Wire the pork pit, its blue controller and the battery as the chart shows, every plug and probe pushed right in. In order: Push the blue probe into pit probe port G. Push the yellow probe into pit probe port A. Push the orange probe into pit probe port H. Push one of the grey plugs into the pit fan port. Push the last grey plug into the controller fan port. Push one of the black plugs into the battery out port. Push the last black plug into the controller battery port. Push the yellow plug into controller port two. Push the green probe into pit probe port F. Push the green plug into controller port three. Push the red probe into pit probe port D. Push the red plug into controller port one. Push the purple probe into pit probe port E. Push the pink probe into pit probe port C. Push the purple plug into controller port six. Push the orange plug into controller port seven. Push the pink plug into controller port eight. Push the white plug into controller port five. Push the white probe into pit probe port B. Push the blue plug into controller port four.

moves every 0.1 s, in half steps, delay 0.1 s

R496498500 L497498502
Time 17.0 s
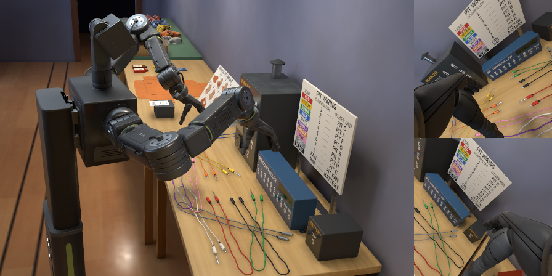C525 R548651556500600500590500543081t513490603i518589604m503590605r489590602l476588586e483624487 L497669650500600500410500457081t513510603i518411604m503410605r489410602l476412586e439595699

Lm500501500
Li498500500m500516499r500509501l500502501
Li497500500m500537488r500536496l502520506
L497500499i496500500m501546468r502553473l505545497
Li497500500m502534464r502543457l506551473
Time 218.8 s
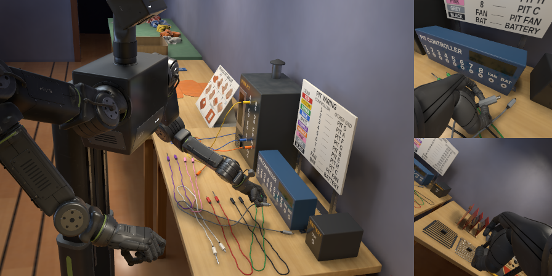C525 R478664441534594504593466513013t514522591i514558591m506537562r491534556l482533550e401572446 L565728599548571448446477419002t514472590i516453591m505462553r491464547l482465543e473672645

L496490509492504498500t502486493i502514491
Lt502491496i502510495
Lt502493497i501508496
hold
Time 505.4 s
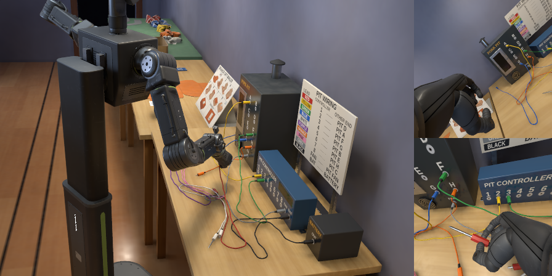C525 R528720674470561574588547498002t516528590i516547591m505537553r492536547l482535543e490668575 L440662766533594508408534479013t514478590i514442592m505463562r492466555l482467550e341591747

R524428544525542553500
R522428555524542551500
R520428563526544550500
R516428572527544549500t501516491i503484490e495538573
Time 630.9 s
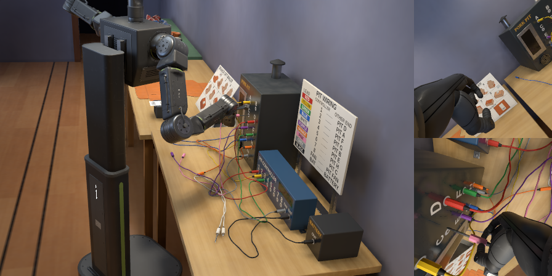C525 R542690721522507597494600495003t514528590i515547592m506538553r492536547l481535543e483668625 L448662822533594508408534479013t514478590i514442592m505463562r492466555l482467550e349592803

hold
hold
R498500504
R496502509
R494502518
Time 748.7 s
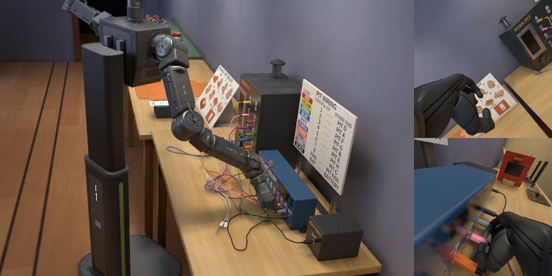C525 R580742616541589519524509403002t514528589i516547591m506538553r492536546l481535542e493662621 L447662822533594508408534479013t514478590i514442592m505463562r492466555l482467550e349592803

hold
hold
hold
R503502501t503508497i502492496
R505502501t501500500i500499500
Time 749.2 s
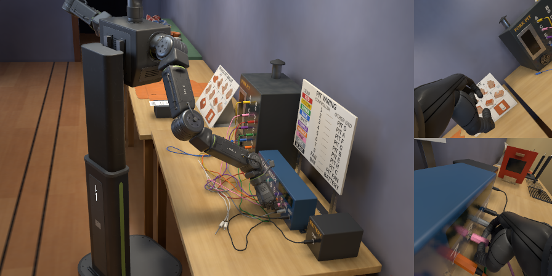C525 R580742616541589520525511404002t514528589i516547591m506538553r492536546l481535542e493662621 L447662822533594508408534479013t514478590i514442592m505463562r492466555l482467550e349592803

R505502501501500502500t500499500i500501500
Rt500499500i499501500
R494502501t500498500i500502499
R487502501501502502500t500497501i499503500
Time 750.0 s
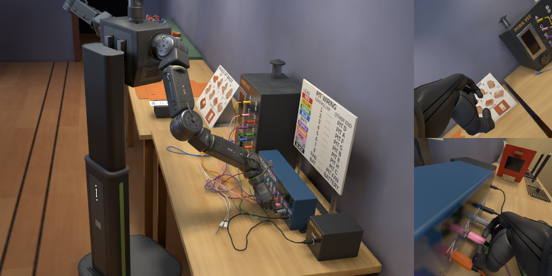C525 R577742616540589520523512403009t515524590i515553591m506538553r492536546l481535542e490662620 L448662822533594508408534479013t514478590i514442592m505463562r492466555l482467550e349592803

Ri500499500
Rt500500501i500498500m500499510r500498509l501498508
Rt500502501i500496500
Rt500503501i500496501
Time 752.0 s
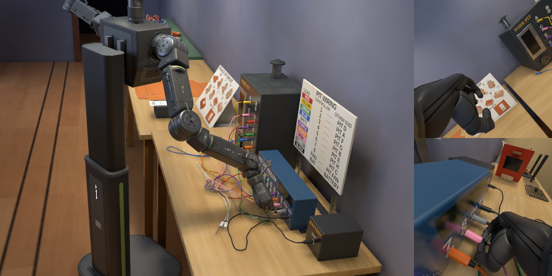C525 R576742616540590520522511403002t514528590i515547591m506538554r492535548l482534544e490662620 L448662822533594508408534479013t514478590i514442592m505463562r492466555l482467550e349592803

hold
Rt501503499i501496498r500501500
R503498501492500498500t501506497i501493496
R508498502478500495500t501510495i502489494
R512498504464500491500t502513494i503488493r499500499
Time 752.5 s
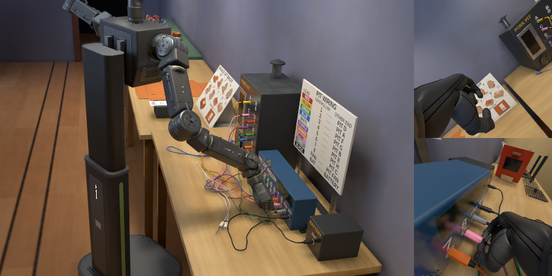C525 R577742615541590516522507403001t514529589i516546591m506538554r492536548l482535543e490663620 L448662822533594508408534479013t514478590i514442592m505463562r492466555l482467550e349592803

R513498506456500489500t503514493i503487492m500500499
R514498508t504515492i503486491
R515498505497500499500t504514493r500501499
R514500503524500504500
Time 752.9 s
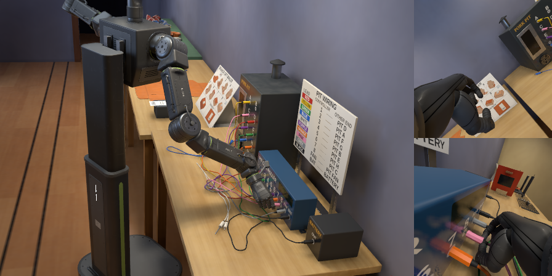C525 R577742615544590501522490403000t512529589i516546591m506538553r491536547l482535543e490667625 L447662822533594508408534479013t514478590i514442592m505463562r492466555l482467550e349592803

R515500502540498508500
R515500502546498510500
R516498504547498511500
R516496504
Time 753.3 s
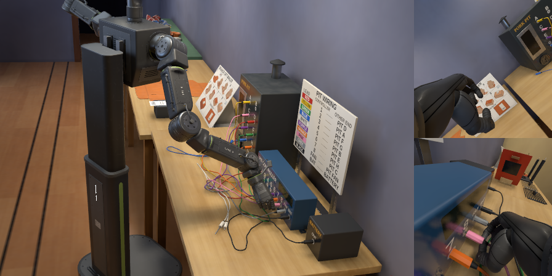C525 R577742616539589522522514403000t512529589i516546591m506538553r491536547l482535543e491663621 L447662822533594508408534479013t514478590i514442592m505463562r492466555l482467550e349592803

R518498506503500501500
R518496506484500496500
R517498508
hold
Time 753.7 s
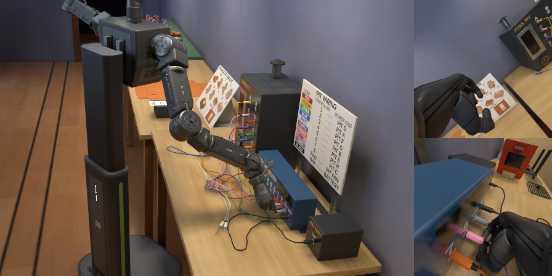C525 R578742616540589521522513403000t511529589i516546591m506538553r491536547l482535543e491663621 L447662822533594508408534479013t514478590i514442592m505463562r492466555l482467550e349592803

hold
hold
hold
R509500504t503507497i502492496
R513500506t501500500i500499500
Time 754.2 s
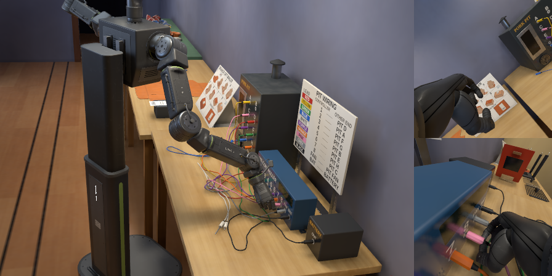C525 R578742616540589520522512403000t511529589i516546591m506538553r491536547l482535543e491663621 L447662822533594508408534479013t514478590i514442592m505463562r492466555l482467550e349592803

Rt500499500i500501500
R510498505t500498500i498501499
R505498504t502498500i499501499
R500498500t503497501i500501499
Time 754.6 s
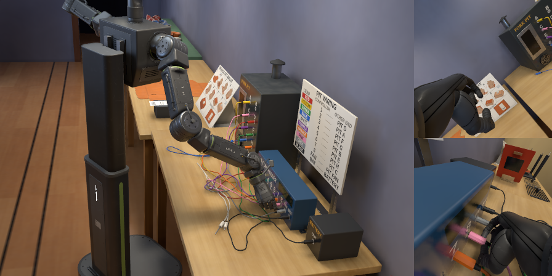C525 R579742616540589520522512403004t509527589i516550592m506538553r491536547l482535543e491663622 L447662822533594508408534479013t514478590i514442592m505463562r492466555l482467550e349592803

Rt503494501i499505499m500499503r500498502l500500501
Rt505493502i499506499m500500505r500499502l500499504
Rt505493502i499505500m500500505r500498505
Rt505494502m500500505r500500504l500499502
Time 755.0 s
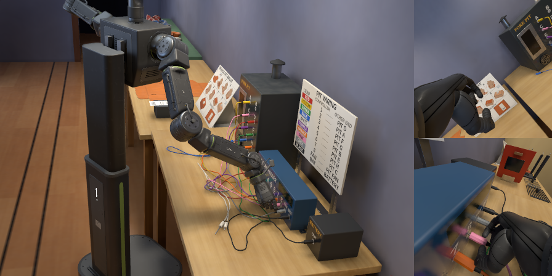C525 R579741616540589520523512403010t512523589i515555590m506537557r491535549l482534546e491663621 L448662822533594508408534479013t514478590i514442592m505463562r492466555l482467550e349592803

Ri500501501m500499504r500500502l500500501
Rm500499503r500500502l500500501
R498502501503500501500t500499500m500500502r500499503l501499503
R493504500509500504500t500503499i500497499m499500500r500499502l501499502
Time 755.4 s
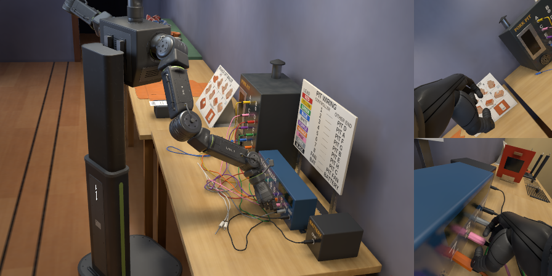C525 R578741616540589520523512403013t515520590i515556591m506536561r492534553l481533548e490663621 L448662822533594508408534479013t514478590i514442592m505463562r492466555l482467550e349592803

R487506498515500505500l501500501
R484504496519500505500t500501500i500499500
R485502495516500504500t499499501i499503501m500500501r500500501l500500501
R490500495i499504501
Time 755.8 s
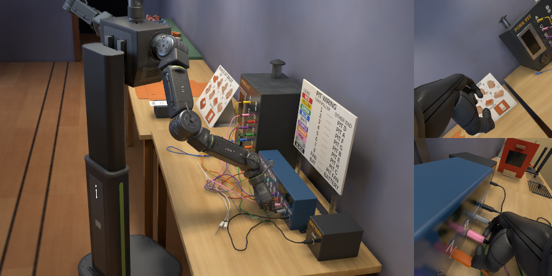C525 R577742616538588528522520405010t515523590i515554591m505536561r492534555l482533549e489661619 L448662822533594508408534479013t514478590i514442592m505463562r492466555l482467550e349592803

hold
Rt500499500
Rt501505500i501495500
hold
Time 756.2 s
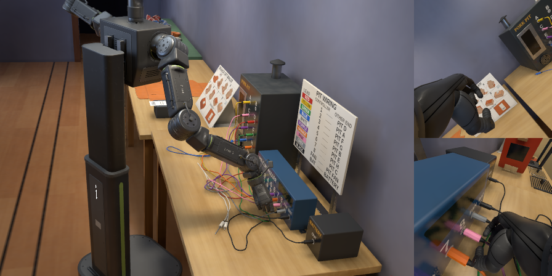C525 R576742616537588530522523405012t514522591i514557591m505536562r492534555l482533550e489661618 L448662822533594508408534479013t514478590i514442592m505463562r492466555l482467550e349592803

Rt500504500
Rt500502500i500495500
Ri500495500
Rt500502500i500495500
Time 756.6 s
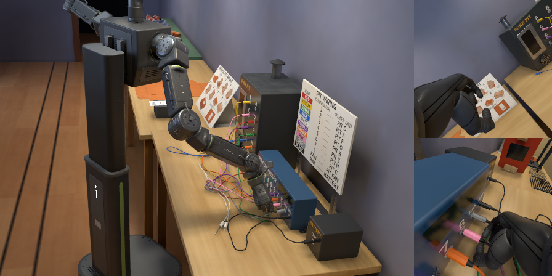C525 R576742616537588530522523405004t515527591i515550592m505536562r492534555l482533550e489661618 L448662822533594508408534479013t514478590i514442592m505463562r492466555l482467550e349592803

Rt500502500i501495500
Rt500503500i501495500
Rt500504500i501495500
Rt500502500i500500499
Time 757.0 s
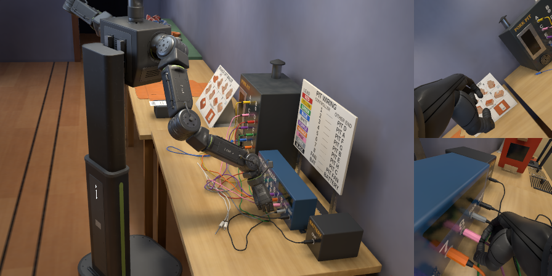C525 R576742616537588530522523405000t515529591i516546593m505536562r492534555l482533550e489661618 L448662822533594508408534479013t514478590i514442592m505463562r492466555l482467550e349592803

Rt500503498i500496497l500500499
Rt501508496i501491495m500500498r500500498l501500498
Rt501510494i502489494m500500497
Rr500500497l501500498
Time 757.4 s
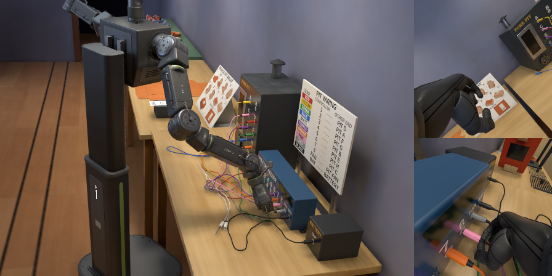C525 R576742616537588530522523405000t515530590i516544592m505536561r492534554l482533549e489661618 L448662822533594508408534479013t514478590i514442592m505463562r492466555l482467550e349592803

Rm500500497l501500498
Rt501509496r500500498
Rm500500497r500500498l500500498
Rr500500498l500500498
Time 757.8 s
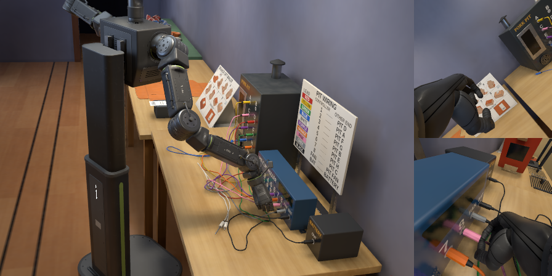C525 R576742616537588530522523405000t515531590i516544592m505536557r492533552l483533546e489661618 L448662822533594508408534479013t514478590i514442592m505463562r492466555l482467550e349592803

Rm500500497r500500498
hold
Rm500500498r500501498l500501499
hold
hold
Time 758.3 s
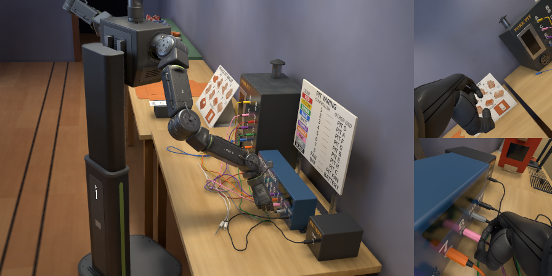C525 R576742616537588530522523405000t515531590i516544592m505537554r492534549l482534544e489661618 L448662822533594508408534479013t514478590i514442592m505463562r492466555l482467550e349592803

R503498501495500499500t502513493i503487491m500501499r500501499l500501499
R508498502484500496500t502515491i503485489
R512498504t502516491i503484489
R515498505502500499500r499501499l500501499
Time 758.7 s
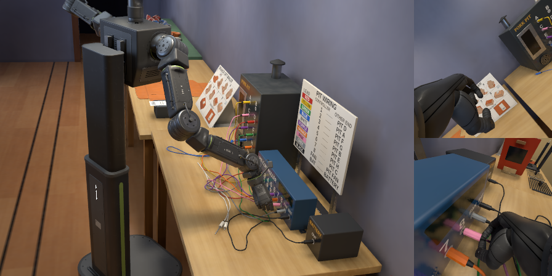C525 R576743615538589525522517404000t515534589i516541591m505537553r492535548l482534543e489662620 L448662822533594508408534479013t514478590i514442592m505463562r492466555l482467550e349592803

R515496505520500502500t502514492
R516496504531500505500i503485489
Rt502515491
R515496502501500502500t503515491
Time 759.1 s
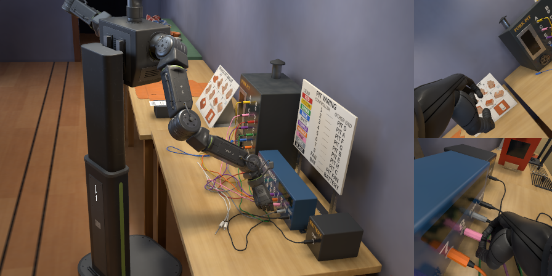C525 R576743616537586535521529407000t514534589i516541591m505537553r491536547l482535543e490661618 L447662822533594508408534479013t514478590i514442592m505463562r492466555l482467550e349592803

R518496503482500497500
R518496503468502494500
R519496507477500493500
R517496508496496498500
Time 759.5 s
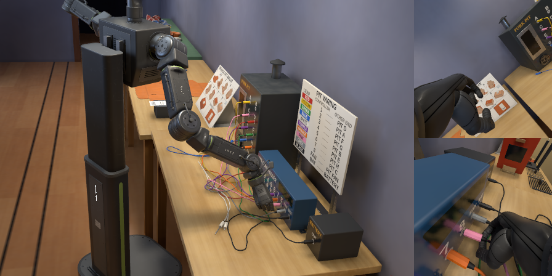C525 R576743615539589524520517404000t514534589i516542591m505537553r491536547l482535543e490663621 L447662822533594508408534479013t514478590i514442592m505463562r492466555l482467550e349592803

R518496510511494503500
R519496507514496503500
hold
hold
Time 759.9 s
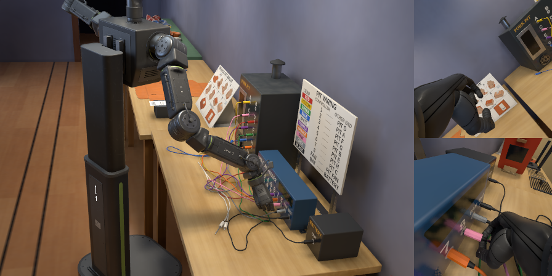C525 R576743616538588530522523405000t514534589i516542591m505537553r491536547l482535543e490662620 L447662821533594508408534479013t514478590i514442592m505463562r492466555l482467550e349592803

R519494507500498500500
hold
R519496507500498500500
R519496507511498503500
